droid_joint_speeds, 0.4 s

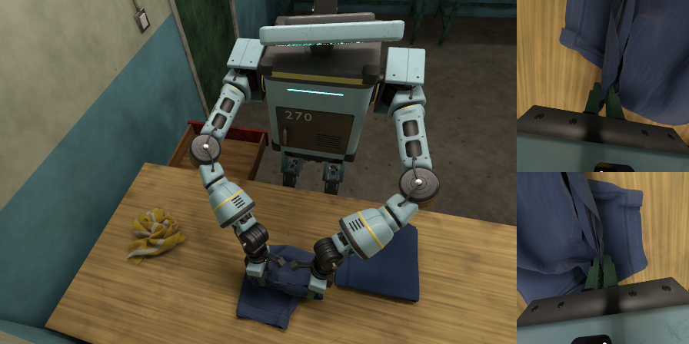R joints 87 14 -115 67 77 -43 -27, 577 -75 856, 34 15 -93, 94 0 34, 5. L joints 84 18 -109 69 72 -47 -29, 575 91 854, 34 -14 -93, -94 0 -34, 12. Torso joints 520. Base. Camera 839 88 1893, -55 -24 -80, -27 96 -10

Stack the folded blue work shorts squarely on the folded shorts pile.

[-0.01, 0.00, 0.00, -0.01, 0.00, 0.00, -0.01, 1.00, -0.01, -0.01, 0.00, -0.02, 0.00, 0.00, -0.01, 0.94, 0.000, 0.000, 0.000, 0.000]
